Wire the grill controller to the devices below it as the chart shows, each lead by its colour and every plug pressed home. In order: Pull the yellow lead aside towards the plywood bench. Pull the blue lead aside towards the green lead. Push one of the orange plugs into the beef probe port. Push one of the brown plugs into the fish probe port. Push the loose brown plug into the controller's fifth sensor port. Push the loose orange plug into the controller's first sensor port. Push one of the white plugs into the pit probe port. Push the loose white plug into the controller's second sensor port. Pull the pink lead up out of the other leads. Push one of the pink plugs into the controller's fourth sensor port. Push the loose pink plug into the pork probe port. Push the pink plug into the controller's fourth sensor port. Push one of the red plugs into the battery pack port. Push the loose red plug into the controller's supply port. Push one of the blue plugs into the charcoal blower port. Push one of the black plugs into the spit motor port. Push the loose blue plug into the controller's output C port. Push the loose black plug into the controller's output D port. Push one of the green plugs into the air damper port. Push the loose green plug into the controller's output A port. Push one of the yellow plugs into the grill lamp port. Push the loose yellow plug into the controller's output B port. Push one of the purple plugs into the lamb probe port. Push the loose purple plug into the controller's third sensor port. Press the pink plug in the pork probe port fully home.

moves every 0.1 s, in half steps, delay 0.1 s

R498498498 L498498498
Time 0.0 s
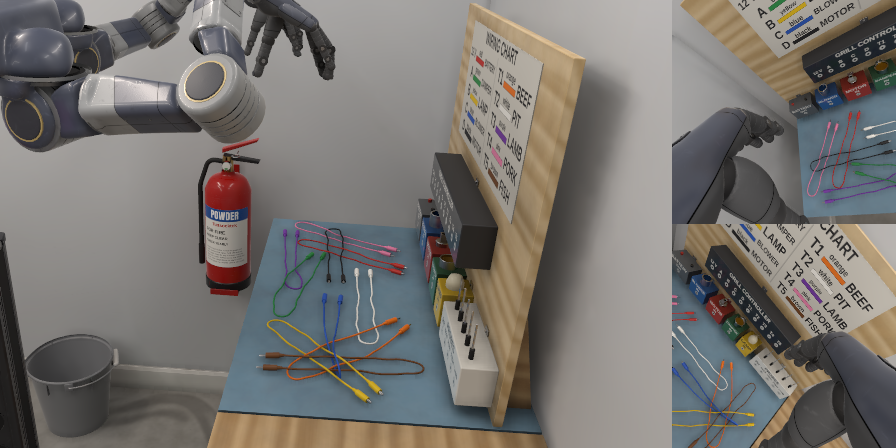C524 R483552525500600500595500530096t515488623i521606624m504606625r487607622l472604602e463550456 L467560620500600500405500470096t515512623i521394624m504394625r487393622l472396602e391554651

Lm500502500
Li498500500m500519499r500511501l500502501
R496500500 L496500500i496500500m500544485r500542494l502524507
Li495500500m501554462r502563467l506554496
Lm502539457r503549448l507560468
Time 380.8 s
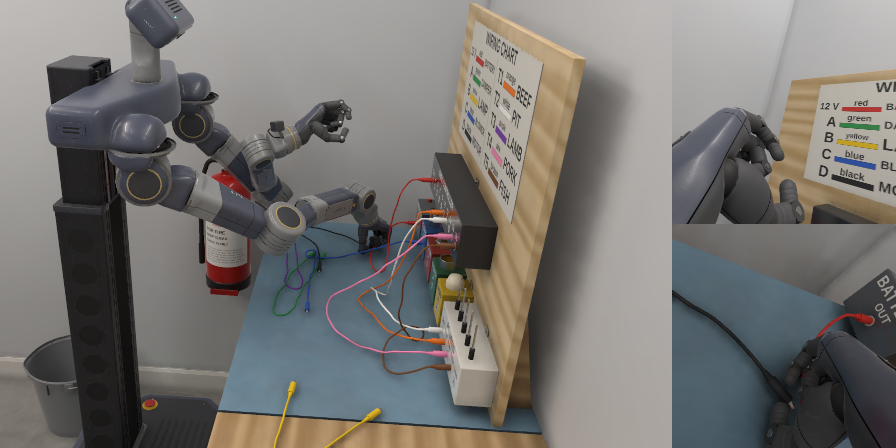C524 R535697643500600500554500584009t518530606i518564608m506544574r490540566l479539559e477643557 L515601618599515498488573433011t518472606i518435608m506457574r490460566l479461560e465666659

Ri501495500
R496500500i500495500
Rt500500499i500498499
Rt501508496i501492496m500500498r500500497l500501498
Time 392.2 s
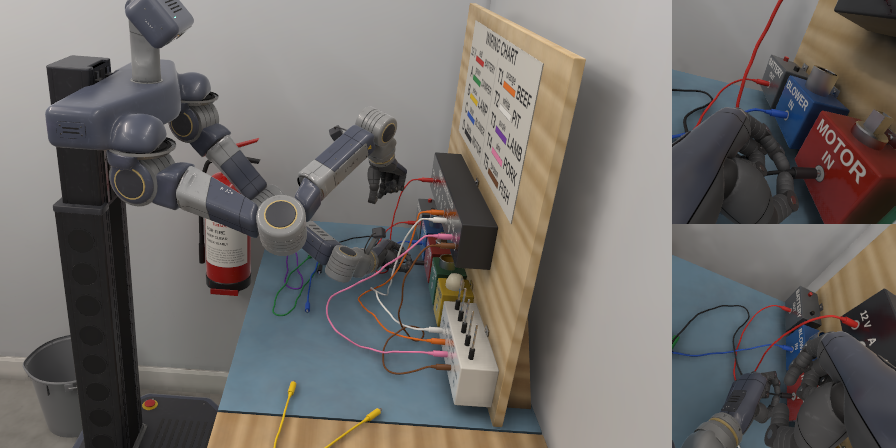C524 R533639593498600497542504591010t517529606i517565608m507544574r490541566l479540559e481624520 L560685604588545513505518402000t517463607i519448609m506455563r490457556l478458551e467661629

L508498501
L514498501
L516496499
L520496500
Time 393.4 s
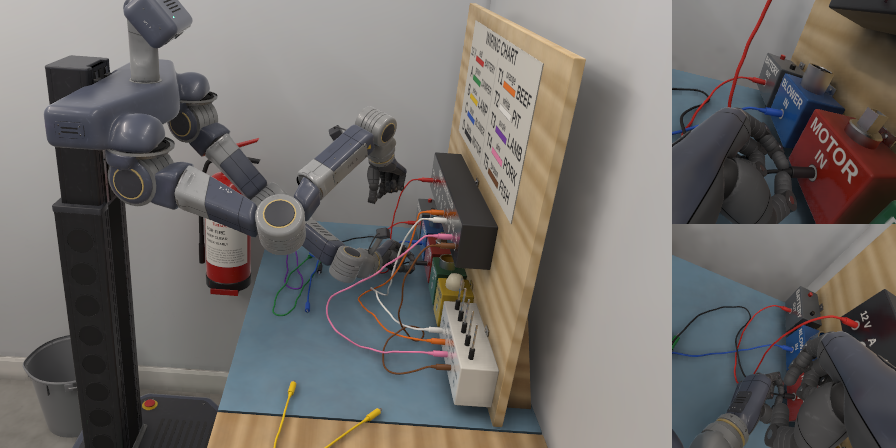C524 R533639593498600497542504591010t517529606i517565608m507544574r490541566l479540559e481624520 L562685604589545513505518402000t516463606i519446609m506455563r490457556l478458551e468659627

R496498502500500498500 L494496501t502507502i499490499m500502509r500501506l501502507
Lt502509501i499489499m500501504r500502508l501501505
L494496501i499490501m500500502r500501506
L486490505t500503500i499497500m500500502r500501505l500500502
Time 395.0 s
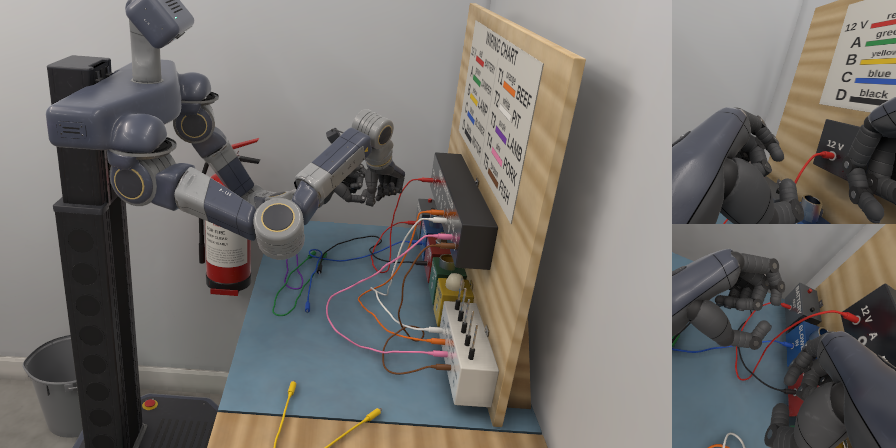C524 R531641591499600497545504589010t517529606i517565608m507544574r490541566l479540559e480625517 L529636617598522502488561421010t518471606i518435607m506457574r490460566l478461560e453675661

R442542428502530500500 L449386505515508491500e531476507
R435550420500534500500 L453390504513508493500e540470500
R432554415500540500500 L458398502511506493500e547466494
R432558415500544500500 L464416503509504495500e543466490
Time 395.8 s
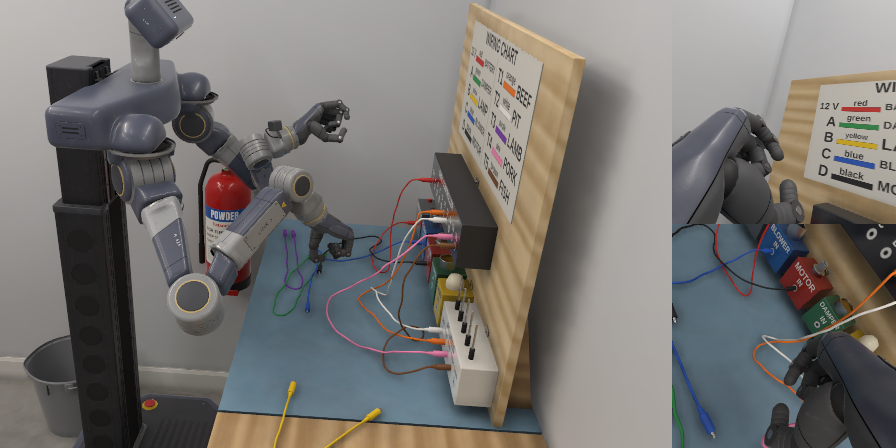C524 R505664557499600500588501547010t517529606i517565608m507544574r490541566l479540559e446651490 L514600618599515497487573433011t518472606i518434608m506457574r490460566l478461560e466664661

R458554452498554500500
R469546465498550500500
R480538476498544500500e464528515
R487534485498530500500
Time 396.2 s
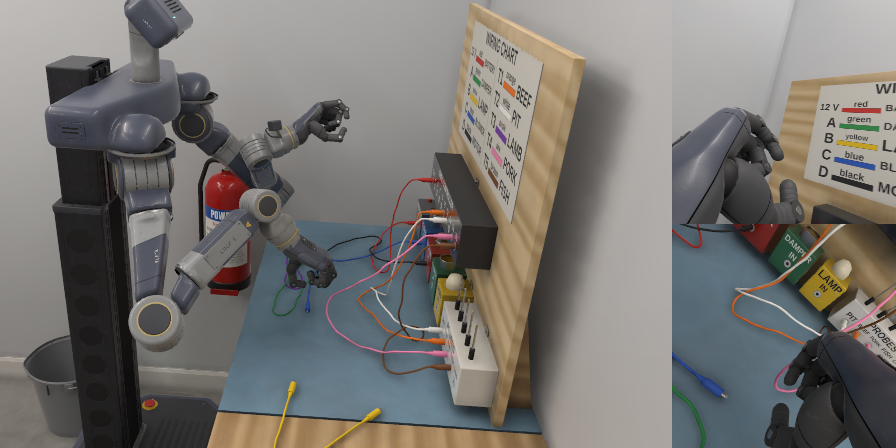C524 R496675547500600501600500509010t517529606i517565608m507544574r490541566l479540559e428664492 L514600618599515497487573433011t518472606i518434608m506457574r490460566l478461560e466664661

R491528493498518500500
R494516497
hold
hold
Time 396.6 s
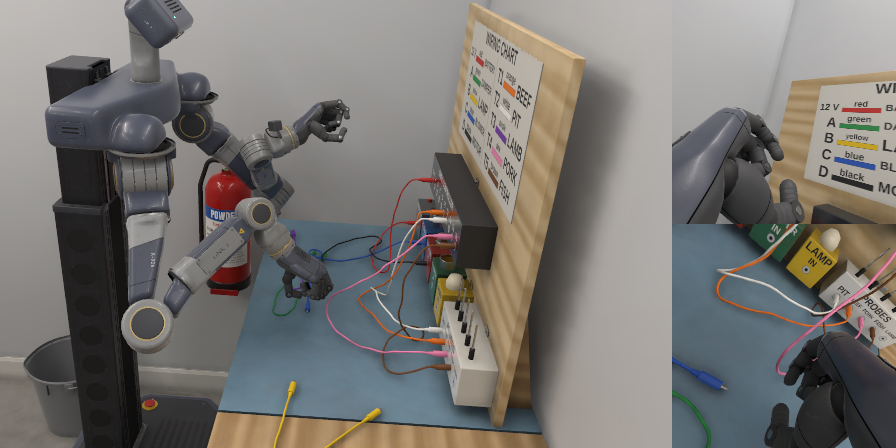C524 R495680545501600500600499497010t517529606i517565608m507544574r490541566l479540559e423667494 L514600618599515497487573433011t518472606i518434608m506457574r490460566l478461560e466664661

hold
R499502510500494500500
R500506520500486500500
R499508528500480500500
R499510530500474500500
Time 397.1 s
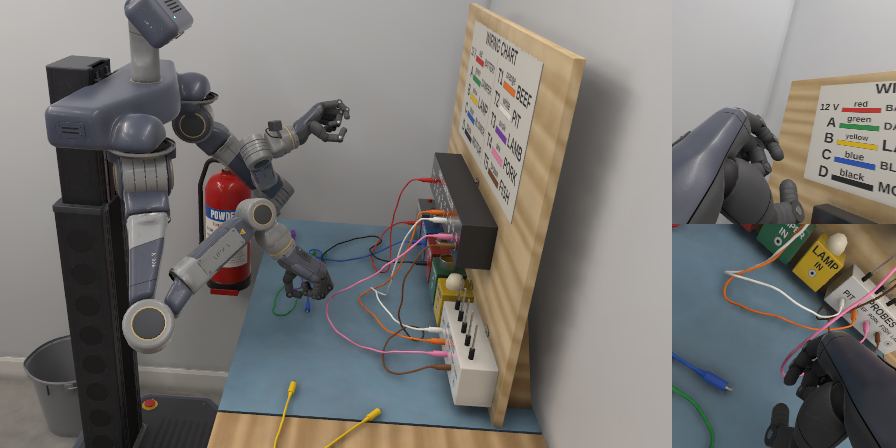C524 R495681547500600500600500502010t517529606i517565608m507544574r490541566l479540559e423667494 L514600618599515497487573433011t518472606i518434608m506457574r490460566l478461560e466664661

R499512532500470500500
R501514530500468500500
R499514528500468500500
R500514524500466500500e503488486
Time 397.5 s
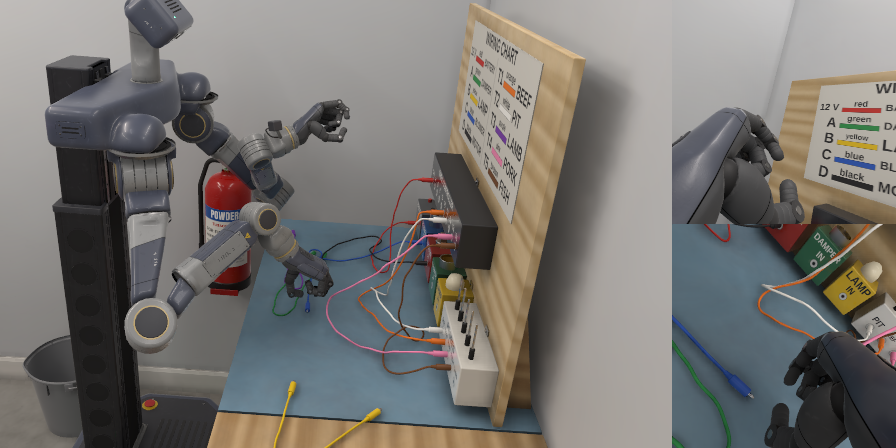C524 R496684554500600500596500527010t517529606i517565608m507544574r490541566l479540559e424666493 L514600618599515497487573432011t518472606i518434608m506457574r490460566l478461560e466664661

R500516520500468500500e501486484
R499518516500472500500e499492490
R499530516500482500500e492506501
R499542516e487512509
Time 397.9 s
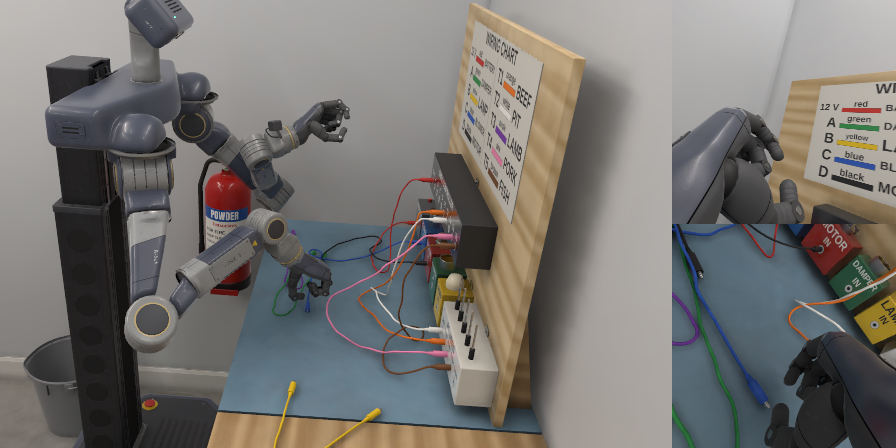C524 R496688558500600499589501546010t517529606i517565608m507544574r490541566l479540559e425664491 L514600618599515497487573432011t518472606i518434608m506457574r490460566l478461560e466664661

R497540510e485512509
R498528504
R498518502
R500512500
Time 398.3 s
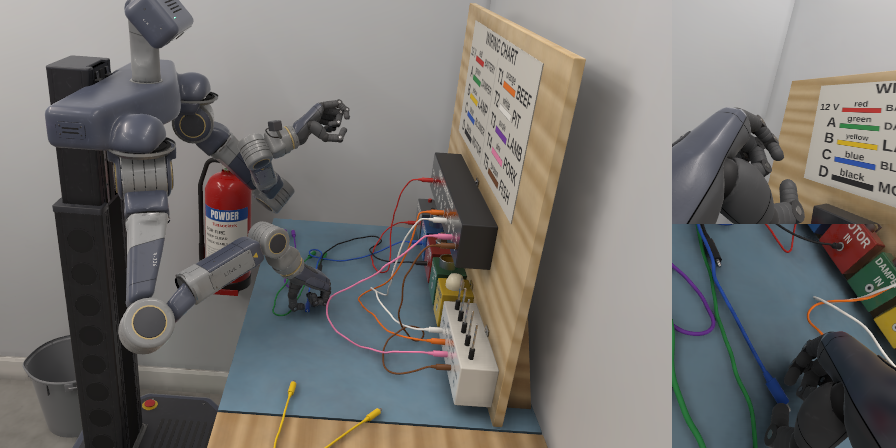C524 R496696560499600499587501549010t517529606i517565608m507544574r490541566l479540559e422666493 L514600618599515497487573432011t518472606i518434608m506457574r490460566l478461560e466664661

R500506500
hold
Rt500504500i500496500
Rt500505500
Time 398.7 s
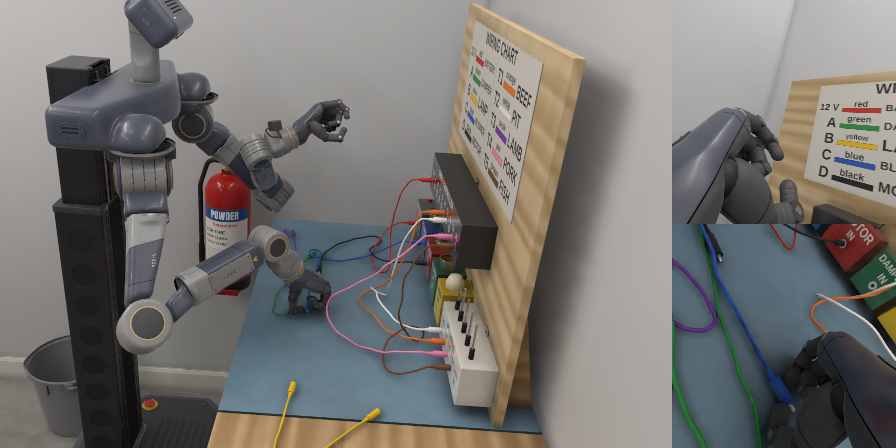C524 R496698560500600499587501549010t517529606i518565607m507544574r490541566l479540559e421667493 L514600618599514497487573432011t518472606i518434608m506457574r490460566l478461560e466664661

Ri500495500
Ri500496501
Rt500502500i500500501
Rt501501499i501498499
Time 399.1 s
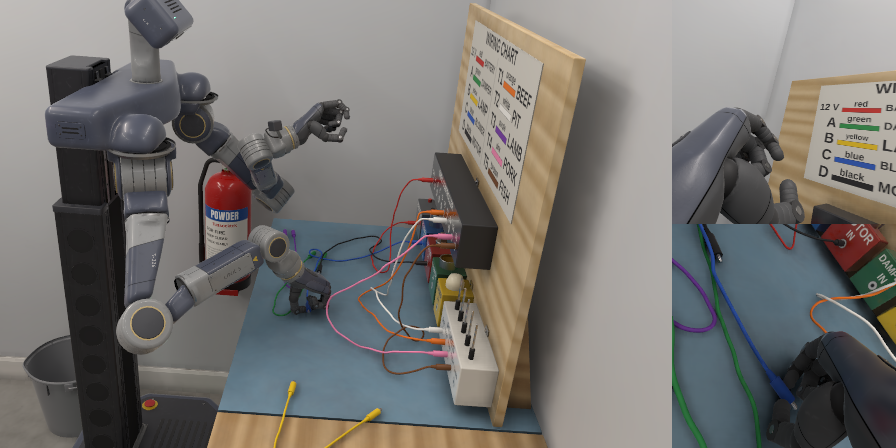C524 R496698560500600499587501549004t517533607i518560608m507544574r490541566l479540559e421667493 L514600618599515497487573432011t518472606i518434608m506457574r490460566l478461560e466664661

Rt502507495i502492495m500500497r500500497l500500498
Rt502513492i503486492
Rt501513492i502487492m500500497r500500497l500500497
Rt501514493i500487493m500500497r500500497
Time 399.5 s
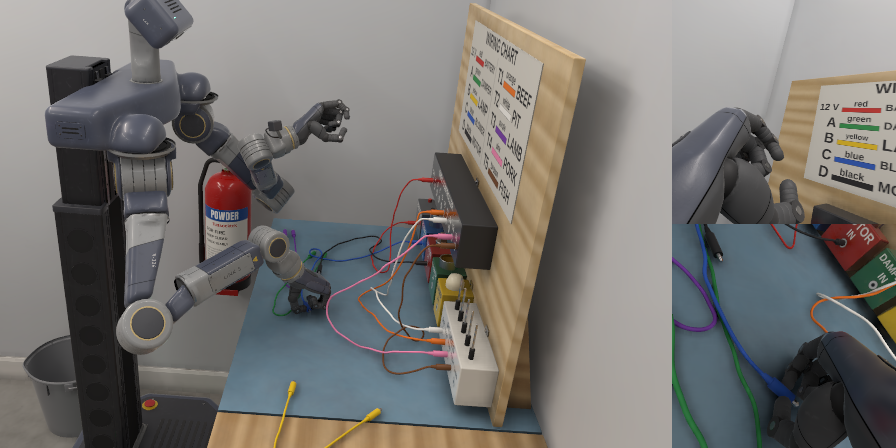C524 R496698560500600499587501549000t518536604i521557606m507544572r490541564l479540558e421667493 L514600618599515497487573433011t518472606i518434608m506457574r490460566l478461560e466664661

Rt503513494m500500497l501501498
Rt504513494i499486493m500500497r500500497l501501498
Ri500486492m500500497r500500497l500501498
Rm500500497l500500498
